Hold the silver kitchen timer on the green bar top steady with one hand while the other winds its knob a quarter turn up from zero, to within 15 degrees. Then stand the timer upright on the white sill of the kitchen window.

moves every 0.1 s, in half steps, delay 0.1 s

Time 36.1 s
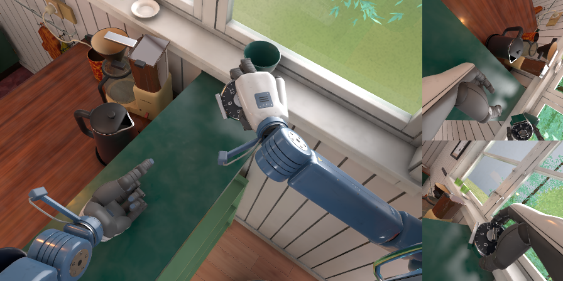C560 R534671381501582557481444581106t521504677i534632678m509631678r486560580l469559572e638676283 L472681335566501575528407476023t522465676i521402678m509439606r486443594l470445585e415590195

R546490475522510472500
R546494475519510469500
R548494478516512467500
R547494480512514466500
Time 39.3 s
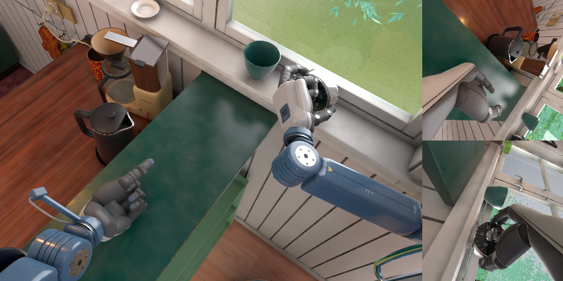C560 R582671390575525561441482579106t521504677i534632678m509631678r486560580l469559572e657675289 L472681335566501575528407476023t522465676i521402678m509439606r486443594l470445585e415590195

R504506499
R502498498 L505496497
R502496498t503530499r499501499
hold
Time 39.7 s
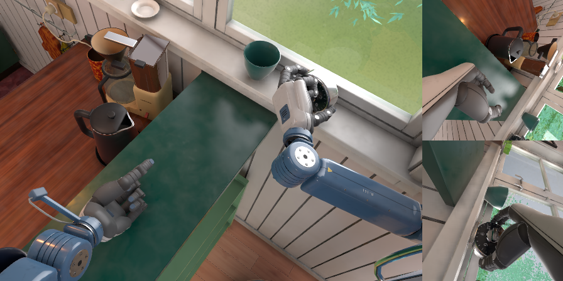C560 R582671390575525562441482579106t521504677i534632678m509631678r486561580l469559572e657675289 L472681335566501575528407476023t522465676i521402678m509439606r486443594l470445585e415590195

hold
hold
hold
R505498497t499523500i498487501m500488499
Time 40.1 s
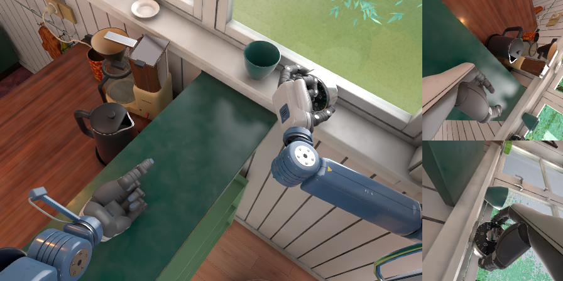C560 R582671390575525561441482579106t522504677i534632678m509631678r485561579l469559572e657675289 L472681335566501575528407476023t522465676i521402678m509439606r486443594l470445585e415590195

Rt500514501i499493501m500494500
Rt500501500i500501500m500500501
Rt500499500m500501500
Ri500501500m500501500
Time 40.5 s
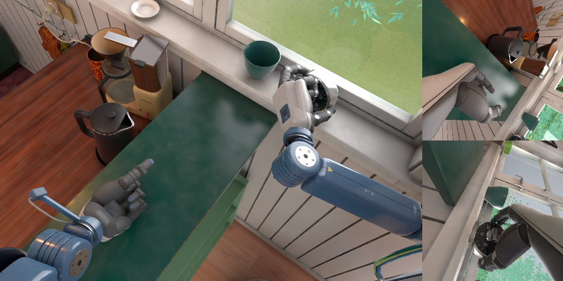C560 R582671390575525561441482579109t522503677i534633678m509632678r485561579l469559572e657675289 L472681335566501575528407476023t522465676i521402678m509439606r486443594l470445585e415590195

hold
Rt500499500i500501500m500501500
Rt500495500i500505500m500505500r500499501l500499501
Rt500493501i499504501m500509500r500498506l501498505
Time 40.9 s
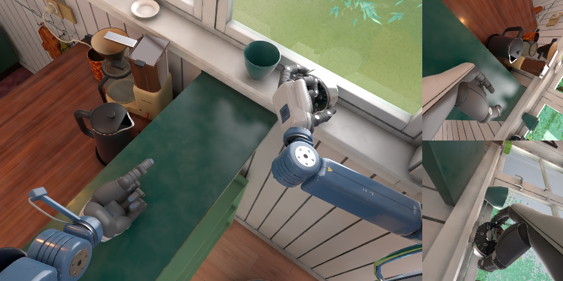C560 R582671390575525561441482579112t522501677i535635678m509633678r485561579l469559572e657675289 L472681335566501575528407476023t522465676i521402678m509439606r486443594l470445585e415590195

Rt500490500i499509500m500511500r500498505
Rt500491500m500511500r500498509l501498508
Rt499490498m500508500r500500506
R503498497i500505499r500500505l500500504
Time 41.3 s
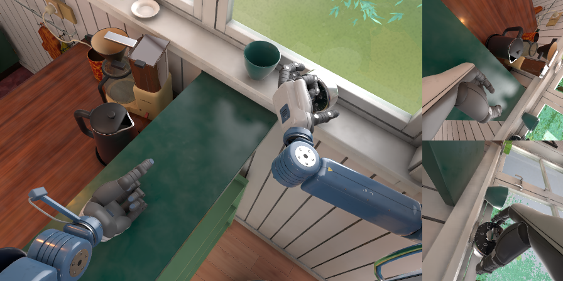C560 R582671390575525561441482579134t522490677i534645678m509646678r486558587l469556579e657675289 L472681335566501575528407476023t522465676i521402678m509439606r486443594l470445585e415590195

R501498496r500500503l501500502
R494494490r500500503l501500502
R485490482l501500502
R471482471r500499502l501500502
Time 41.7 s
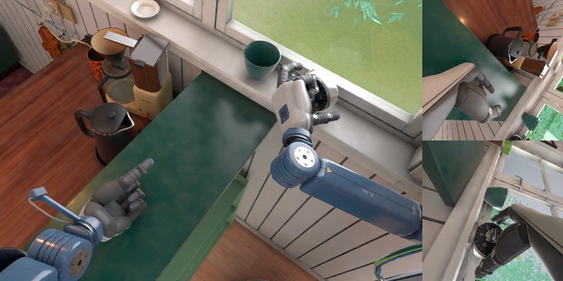C560 R581671389575525561441482579136t521484675i534647678m509649678r486558592l469556583e656675289 L472681335566501575529407476023t522465676i521402678m509439606r486443594l470445585e415590195

R459476462l501499502
R452468457r500499501
R451462454
R454460457
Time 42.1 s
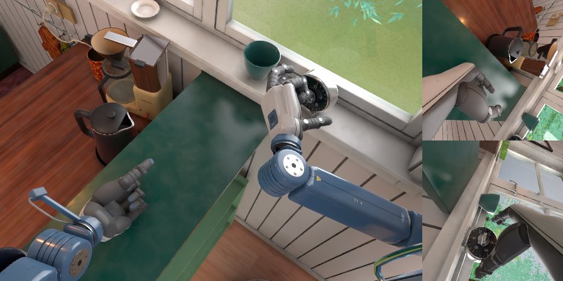C560 R572666381575525562441482579136t521484675i534647678m509649678r486557594l470555585e649676287 L472681335566501575528407476023t522465676i521402678m509439606r486443594l470445585e415590195

R461462463
R470466471
R476472476
R485482482
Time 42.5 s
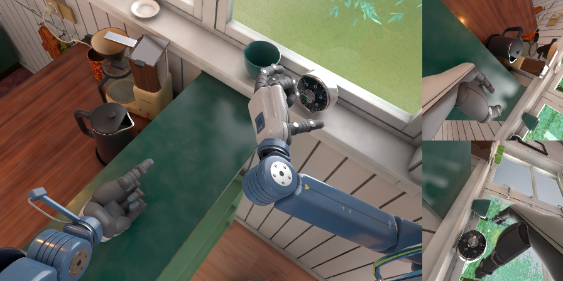C560 R563659374575525562441482579136t521484675i534647678m509649678r486557594l470555585e639676284 L472681335566501575528407476023t522465676i521402678m509439606r486443594l470445585e415590195

R495490493
hold
R504498499
hold
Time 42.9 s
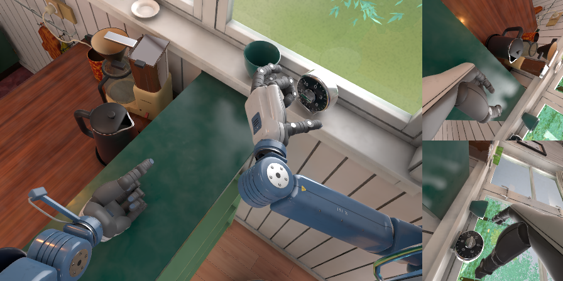C560 R561657373575525561441482579136t521484675i534647678m509649678r486557594l470555585e636676284 L472681335566501575528407476023t522465676i521402678m509439606r486443594l470445585e415590195

hold
hold
hold
hold
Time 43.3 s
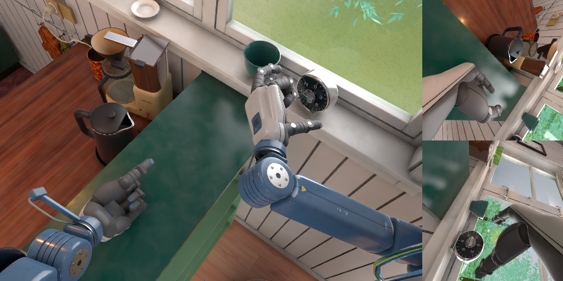C560 R562657373575525561441482579136t521484675i534647678m509649678r486557594l470555585e636676284 L472681335566501575528407476023t522465676i521402678m509439606r486443594l470445585e415590195

hold
hold
hold
hold
